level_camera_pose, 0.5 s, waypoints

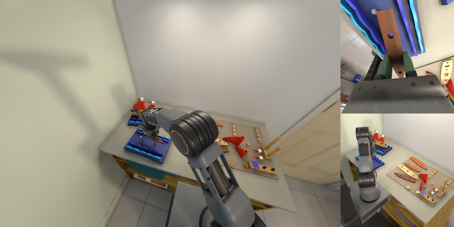R -112 613 403, 1 100 0, 57 0 82, 29. Base. Camera 1556, 0 71 70, 100 0 0
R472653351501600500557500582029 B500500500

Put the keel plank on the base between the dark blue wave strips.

R463659353500600500534500594000
